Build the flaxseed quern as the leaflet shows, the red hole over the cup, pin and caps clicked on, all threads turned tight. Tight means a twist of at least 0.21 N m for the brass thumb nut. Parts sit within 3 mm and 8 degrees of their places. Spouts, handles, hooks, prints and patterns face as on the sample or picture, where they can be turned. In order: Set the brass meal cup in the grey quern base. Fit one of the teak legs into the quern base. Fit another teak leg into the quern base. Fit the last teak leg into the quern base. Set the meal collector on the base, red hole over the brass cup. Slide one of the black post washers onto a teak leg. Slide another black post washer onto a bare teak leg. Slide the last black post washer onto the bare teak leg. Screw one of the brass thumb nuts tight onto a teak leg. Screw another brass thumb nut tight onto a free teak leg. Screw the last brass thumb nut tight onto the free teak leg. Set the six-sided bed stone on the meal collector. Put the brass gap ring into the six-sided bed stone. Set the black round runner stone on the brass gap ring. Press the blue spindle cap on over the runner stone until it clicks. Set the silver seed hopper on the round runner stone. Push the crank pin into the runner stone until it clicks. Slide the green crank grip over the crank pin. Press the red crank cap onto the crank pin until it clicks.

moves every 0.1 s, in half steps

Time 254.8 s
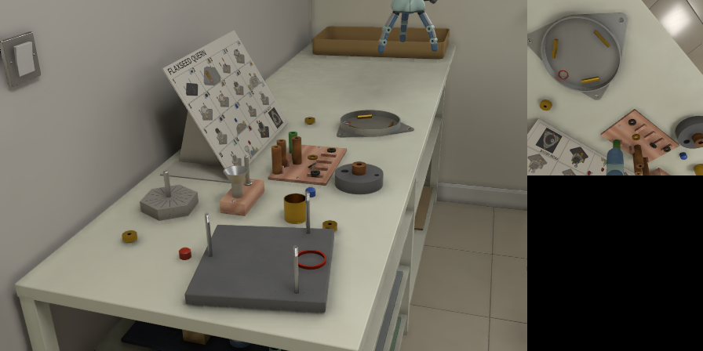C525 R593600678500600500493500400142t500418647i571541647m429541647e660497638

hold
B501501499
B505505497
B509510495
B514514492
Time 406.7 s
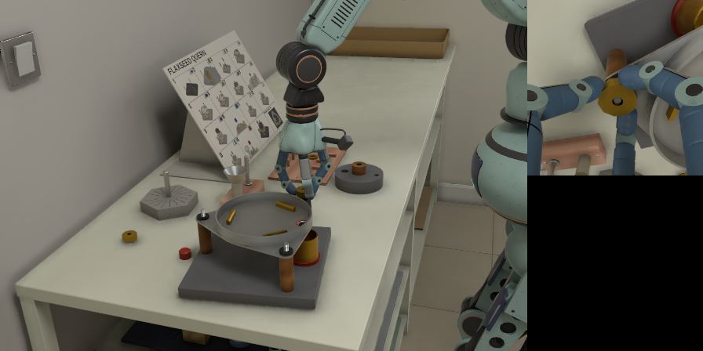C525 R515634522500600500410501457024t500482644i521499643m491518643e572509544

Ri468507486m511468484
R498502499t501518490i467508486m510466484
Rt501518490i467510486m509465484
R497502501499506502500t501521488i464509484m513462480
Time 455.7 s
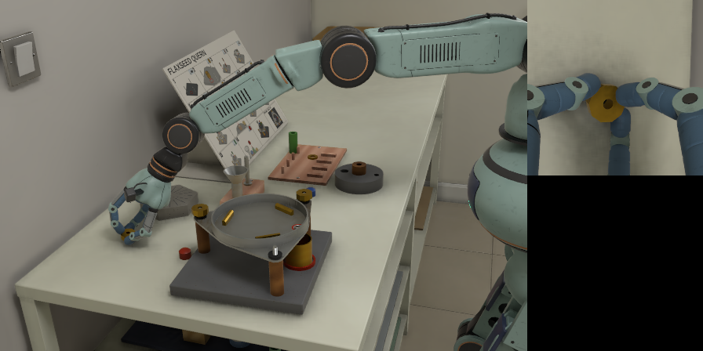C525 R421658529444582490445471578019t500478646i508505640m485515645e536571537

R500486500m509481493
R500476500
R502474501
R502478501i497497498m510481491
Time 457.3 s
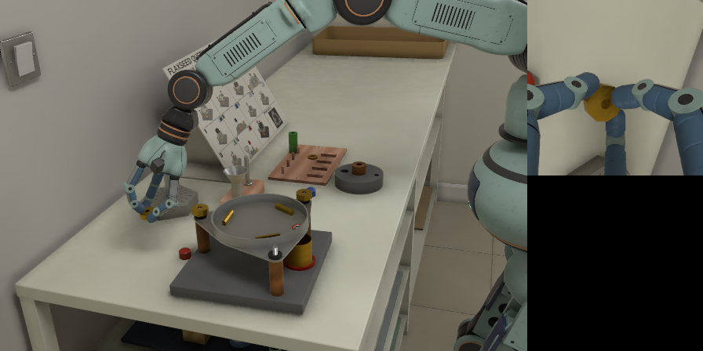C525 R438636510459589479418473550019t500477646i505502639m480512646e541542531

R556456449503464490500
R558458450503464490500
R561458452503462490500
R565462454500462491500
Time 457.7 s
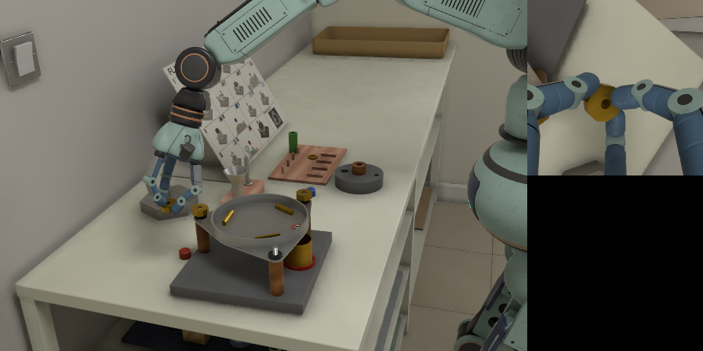C525 R451626499471591472406478525018t500477646i505502638m480512647e546530528

R568466453498462492500
R571472455497462494500
R575476457497462494500
R577484461496462495500
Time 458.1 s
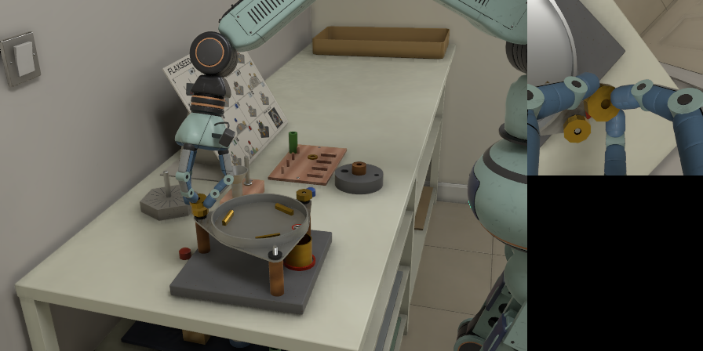C525 R465621491482592465402482501018t500477646i505502638m480512647e552521527

R579492462495462497500
R581500463493462496500
R581508463493464496500
R581520463490464497500
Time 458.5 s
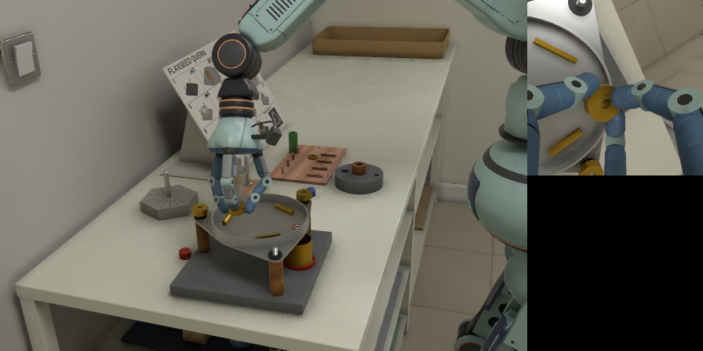C525 R483621482495590457405483475018t500477646i505502638m480512647e557514525

R576524462489464499500
R562526466492474498500
R544522474496484500500
R524514486498492499500
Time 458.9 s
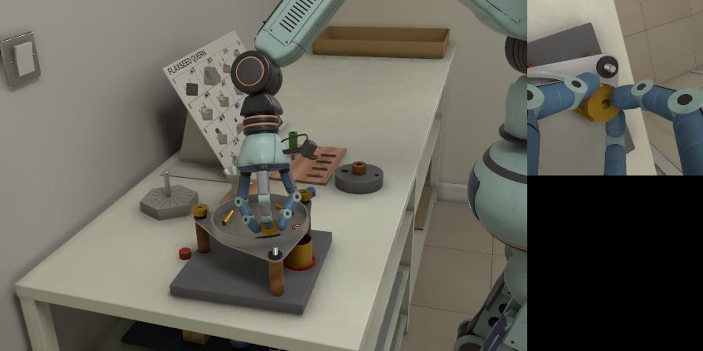C525 R497626475504588452412481457018t500477646i505502638m480512647e558513522

R507504495
hold
hold
R508502477490502506500
R515504460482502511500
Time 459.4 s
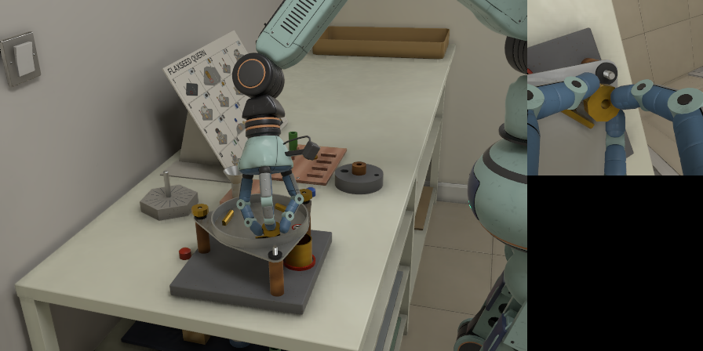C525 R499627472504586449412479458018t500477646i505502638m480512647e558513522

R510508469489502508500
R500512488
R495514497499500502500
R496514500
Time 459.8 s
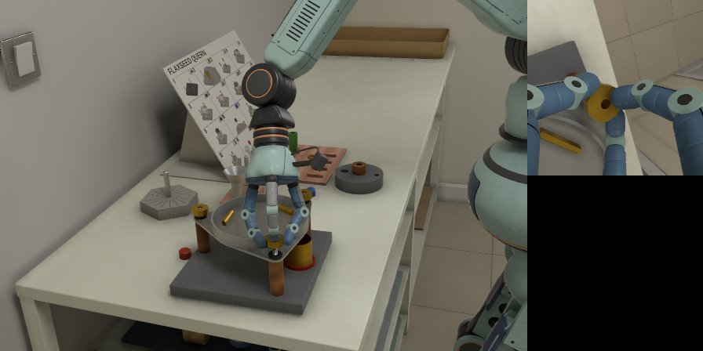C525 R500629468500584445413473459018t500477646i505502638m480512647e558514521

R498514499
R500512500
R500508500
hold
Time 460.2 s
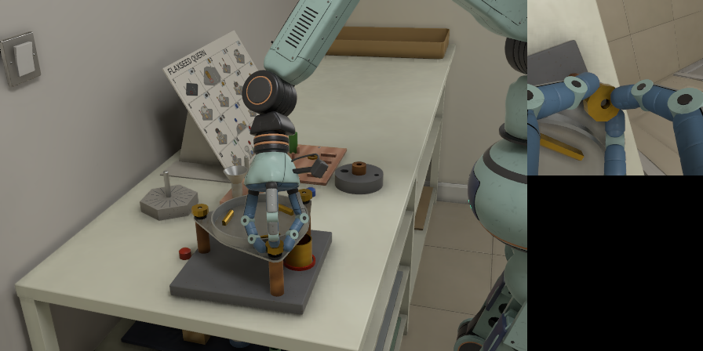C525 R500632468500584445413473459018t500477646i505502638m480511647e557515520

hold
Rt500508497m507492496
Rt500499500m501500500
Rt500498500i502501500m498501500
Rt500496500i504502501m496501500
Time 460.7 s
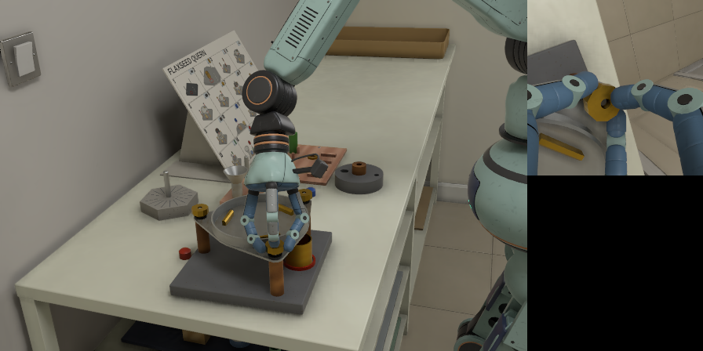C525 R500632468500584445413473460021t500475646i505502638m480513647e557515520

Rt500493500i512507504m493502500
Rt500493500i515509506m494502500
Rt500496500i515509506
Rt500500501i511507504m499501500
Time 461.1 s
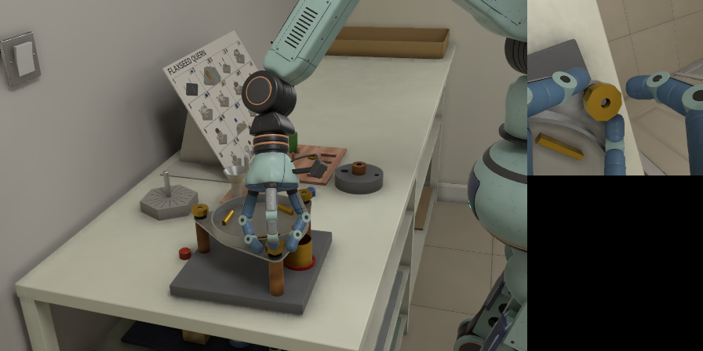C525 R500632468500584445413473460038t500468646i517509643m474515647e557515520

R500492500
R500476500504498500500t500501500i504503501
R502474501512494502500t500506500i498499501m505497500
R501486498522488506500
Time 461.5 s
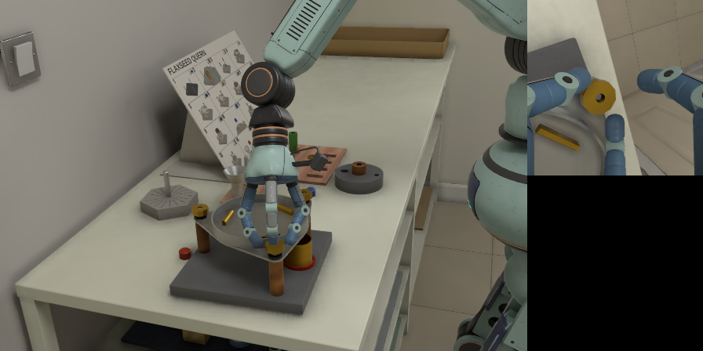C525 R500628468500586449414474457043t500470647i525515646m474515647e559513520

R500498500527486508500t500505500
R498500499530484508500t500503499i497498499m504498499
R500500500529484505500t500501500i499499500m501500500
R500502500529484505500
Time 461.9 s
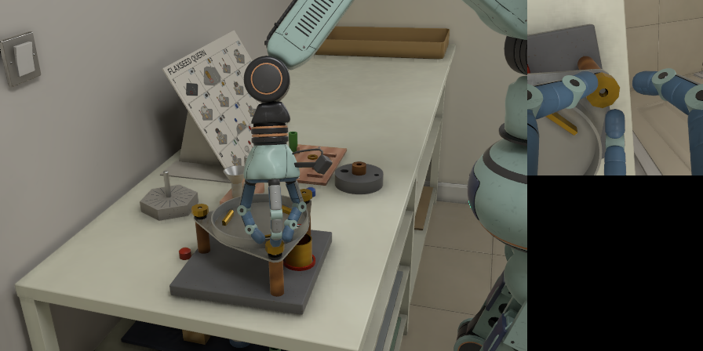C525 R500628468500594465420479444033t500475647i522512646m479512646e561512515

R500502500529482505500
R500500500529482505500
R503502499530484503500
R501502498530484500500
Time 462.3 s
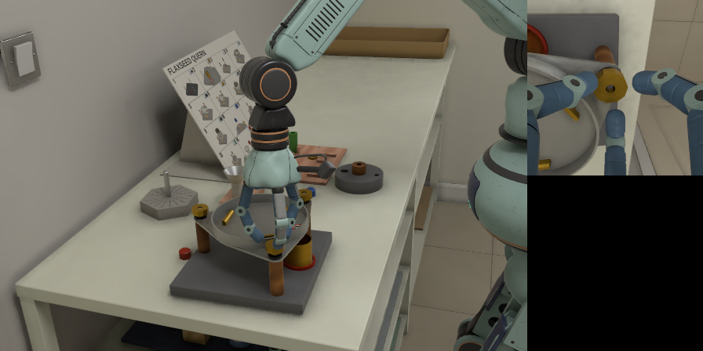C525 R500628469500599486429490431034t500475647i522512646m479513647e562513508

R498502499524462502500
R499502502512426502500
R501500503502402501500
R500500500500394500500
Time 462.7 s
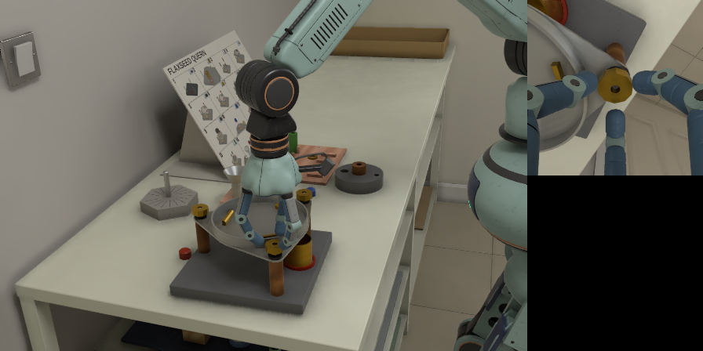C525 R500629469500600500463500407034t500475647i522512646m479513647e562515505

R500502500500394500500
R501502498500392500500
R500500500500394500500
R500500500500394500500
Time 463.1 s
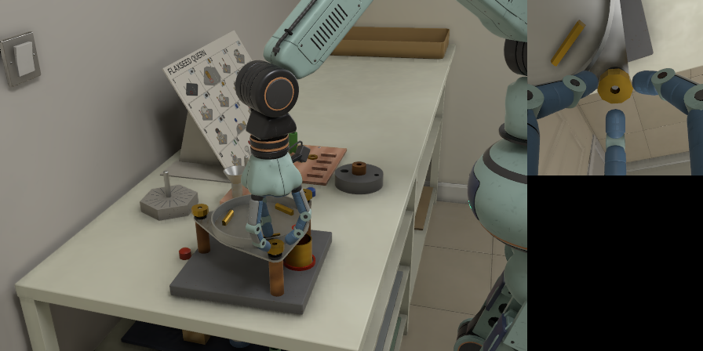C525 R500629469500600500541500409034t500475647i522512646m479513647e561516505

R500502500500396500500
R500502500500394500500
R500500500499394502500
R500500500499394502500
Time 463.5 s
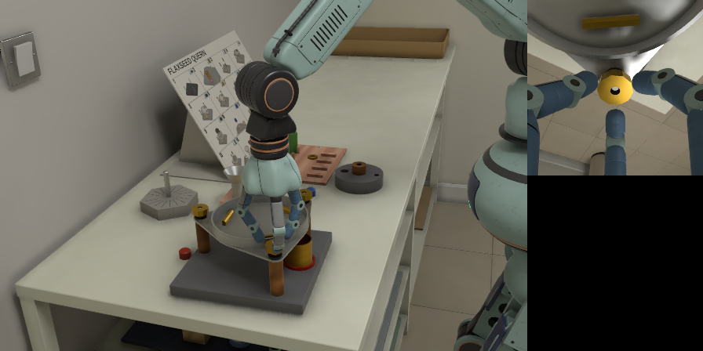C525 R500629469500600500594500466034t500475647i522512646m479513647e561516505

R500506500500408500500t500503499i497499499m503498499
R500518500500436500500t500508497i492495497m509495496
R500520500500468500500t500506500i496498500m504497500
R500512500500498500500t500499501i500500501m498501501
